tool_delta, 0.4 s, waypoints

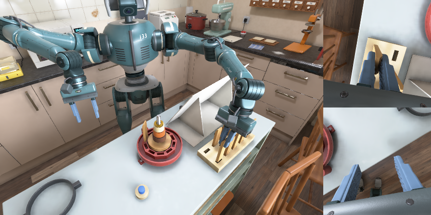R -289 413 468, 11 95 -29, -94 0 -35, 55. L 214 469 381, -19 97 -15, -63 0 77, 9. Base. Camera 617, -1 63 78, 100 2 0

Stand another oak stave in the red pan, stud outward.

R500500500 L599540468512500453491 B500500500
